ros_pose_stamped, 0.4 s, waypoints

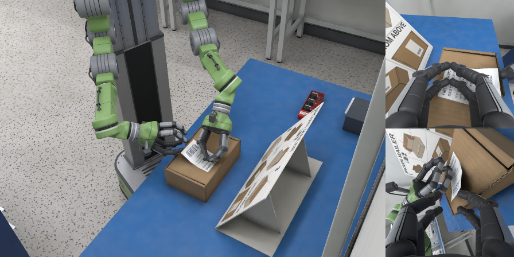R 571 -173 134, 42 81 -42, -20 -37 -91, 30, tips 18 -23 147, 18 23 147, -18 23 147, -18 -23 147. L 670 -128 111, 45 -63 -63, -84 -55 -5, 0, tips 19 7 146, 18 -6 146, -18 -6 145, -18 7 145. Base. Camera 1448 -646 1180, -61 36 -71, 55 83 -5
right_pose: {position: {x: 0.5714, y: -0.1732, z: 0.1339}, orientation: {x: -0.819, y: 0.201, z: -0.126, w: 0.523}}
right_gripper: {position: 0.0297}
right_thumb: {thumb_x: 0.0183, thumb_y: -0.0225, thumb_z: 0.1465}
right_index: {index_x: 0.0184, index_y: 0.0232, index_z: 0.1467}
right_middle: {middle_x: -0.0184, middle_y: 0.0229, middle_z: 0.1469}
right_ring: {ring_x: -0.0184, ring_y: -0.0231, ring_z: 0.1468}
left_pose: {position: {x: 0.6699, y: -0.1285, z: 0.1114}, orientation: {x: 0.789, y: -0.439, z: 0.388, w: 0.183}}
left_gripper: {position: 0.0000}
left_thumb: {thumb_x: 0.0185, thumb_y: 0.0068, thumb_z: 0.1460}
left_index: {index_x: 0.0184, index_y: -0.0063, index_z: 0.1464}
left_middle: {middle_x: -0.0184, middle_y: -0.0064, middle_z: 0.1452}
left_ring: {ring_x: -0.0184, ring_y: 0.0065, ring_z: 0.1450}
base: {forward: 0.0000, left: 0.0000, turn_left: 0.000}

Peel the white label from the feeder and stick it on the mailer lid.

right_pose: {position: {x: 0.5672, y: -0.1779, z: 0.1329}, orientation: {x: -0.819, y: 0.201, z: -0.125, w: 0.523}}
right_gripper: {position: 0.0301}
right_thumb: {thumb_x: 0.0182, thumb_y: -0.0226, thumb_z: 0.1465}
right_index: {index_x: 0.0184, index_y: 0.0234, index_z: 0.1467}
right_middle: {middle_x: -0.0184, middle_y: 0.0230, middle_z: 0.1469}
right_ring: {ring_x: -0.0184, ring_y: -0.0232, ring_z: 0.1468}
left_pose: {position: {x: 0.6667, y: -0.1299, z: 0.0994}, orientation: {x: 0.791, y: -0.440, z: 0.383, w: 0.183}}
left_gripper: {position: 0.0003}
left_thumb: {thumb_x: 0.0185, thumb_y: 0.0068, thumb_z: 0.1450}
left_index: {index_x: 0.0184, index_y: -0.0063, index_z: 0.1454}
left_middle: {middle_x: -0.0184, middle_y: -0.0073, middle_z: 0.1452}
left_ring: {ring_x: -0.0184, ring_y: 0.0076, ring_z: 0.1450}
base: {forward: 0.0001, left: 0.0000, turn_left: 0.000}
